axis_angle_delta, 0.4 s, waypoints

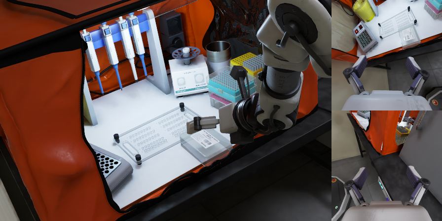R 552 -282 117, 52 77 -37, 85 -48 21, 96. L 518 334 190, 79 16 -59, -15 -89 -44, 96. Camera -154 754 758, 76 -37 -54, -51 -85 -15

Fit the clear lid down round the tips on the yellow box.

right position: 0.0 0.0 -1.8
left position: 0.1 0.0 -1.8
